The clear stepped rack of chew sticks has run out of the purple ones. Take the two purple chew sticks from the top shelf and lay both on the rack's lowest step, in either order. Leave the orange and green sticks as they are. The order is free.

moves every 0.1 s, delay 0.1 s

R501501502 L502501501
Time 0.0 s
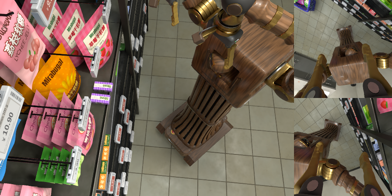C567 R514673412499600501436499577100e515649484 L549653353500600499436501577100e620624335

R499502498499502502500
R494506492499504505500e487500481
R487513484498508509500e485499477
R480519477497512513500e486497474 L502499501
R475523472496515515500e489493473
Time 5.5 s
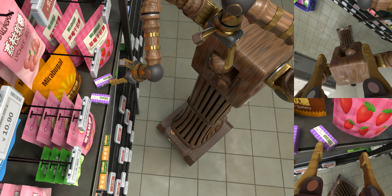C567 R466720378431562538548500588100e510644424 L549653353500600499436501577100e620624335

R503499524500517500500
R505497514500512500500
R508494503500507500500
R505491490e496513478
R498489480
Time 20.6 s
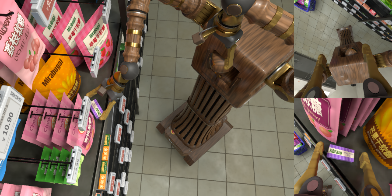C567 R445718334434562458446500584100e504649427 L549653353500600499436501577100e620624335

R497509499
hold
hold
hold
hold
R502500502500500500468
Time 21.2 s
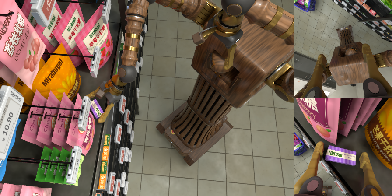C567 R443721333434562458446500584100e502651425 L549653353500600499436501577100e620624335

hold
hold
hold
hold
hold
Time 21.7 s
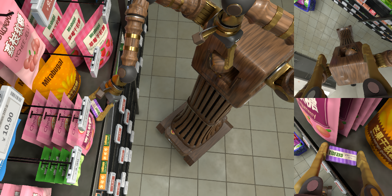C567 R443721333434562458446500584079e502652425 L549653353500600499436501577100e620624335

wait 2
R506492503
R512484503500501500500
R523482503500504500500e504501487
R534486503500508500500
R547492502500512500500
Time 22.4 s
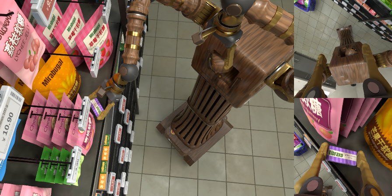C567 R445717333433562458447500585079e504649426 L549653353500600499436501577100e620624335

R556496501500515501500
R557502502500516500500
R551509504500517500500
R535523507500518500500
R519537510500518500500e502526456
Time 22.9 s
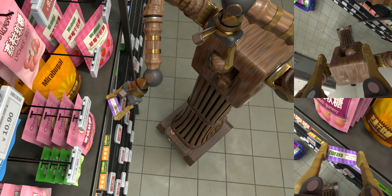C567 R465716333427562471464500593079e514643418 L549653353500600499436501577100e620624335

R505551513500518500500e493537456
R497559514500518500500e488545457
R494561515500517500500e486550459
R493559516500517500500e487552462
R495551514500514500500e488549468
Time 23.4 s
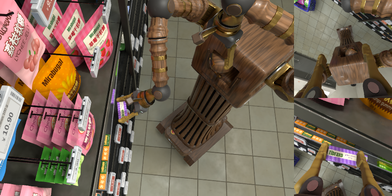C567 R467735337422562490488500599079e515651404 L549653353500600499436501577100e620624335

R496540512500511500500e490544474
R498525508500507500500
hold
hold
hold
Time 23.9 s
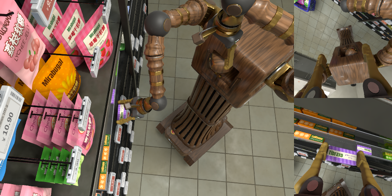C567 R465751341421562502503500600079e512662396 L549653353500600499436501577100e620624335

hold
hold
R492506503
R483513504
R472520506
R466523507
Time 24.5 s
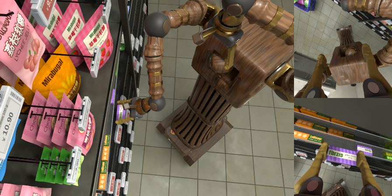C567 R463753341421562502503500600079e511663396 L549653353500600499436501577100e620624335

R466523506
R470519505500500501500
R478513504
R485509503
R492506502
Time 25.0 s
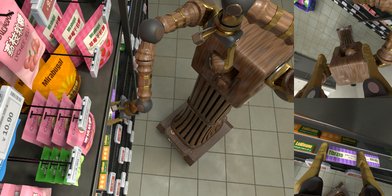C567 R450761343421561503503500600079e506672396 L549653353500600499436501577100e620624335

R495504502
R498503502
R499504502
R501504502
R502505502
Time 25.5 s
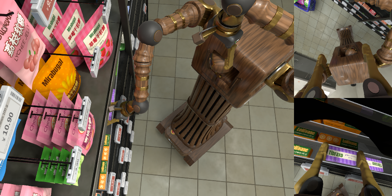C567 R447764343421561502503500600079e505674396 L549653353500600499436501577100e620624335

R502508502e495526494
R502511502
R502514502
R502515502
hold
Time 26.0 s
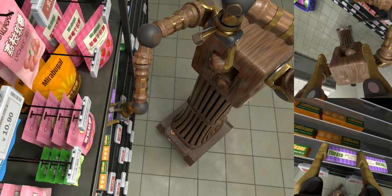C567 R446768343421561503503500600079e505677395 L549653353500600499436501577100e620624335

R503505502
R503501502
hold
hold
R502499502500500500515
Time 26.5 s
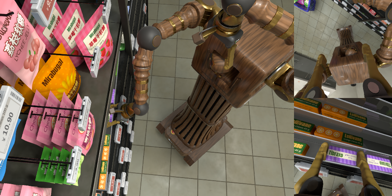C567 R447770343421561502503500600079e505679395 L549653353500600499436501577100e620624335

hold
hold
R502499502
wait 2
R503489502
R506480502
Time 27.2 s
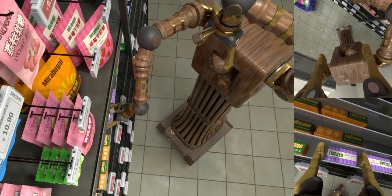C567 R447770343421561502503500600094e504679395 L549653353500600499436501577100e620624335

R513472501
R523470500500500500506
R536469499e509488496
R548469499e512485495
R557468502e515482495
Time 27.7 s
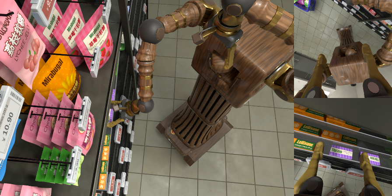C567 R454760342421561502503500600100e507671396 L549653353500600499436501577100e620624335

R560468506
R553472508
R542478508500501499500
R526486506
R514493503
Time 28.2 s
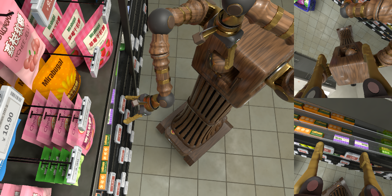C567 R474749344421561502503500600100e515659396 L549653353500600499436501577100e620624335

hold
hold
hold
hold
hold
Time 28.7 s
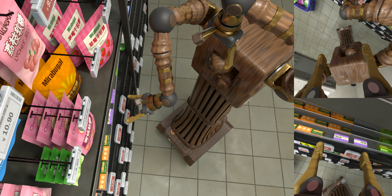C567 R476748344421562502503500600100e516657396 L549653353500600499436501577100e620624335

hold
hold
hold
hold
hold
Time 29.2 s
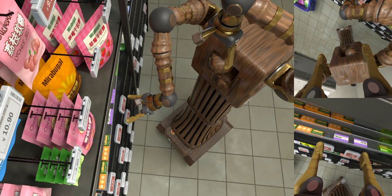C567 R476748344421562502503500600100e516657396 L549653353500600499436501577100e620624335

done
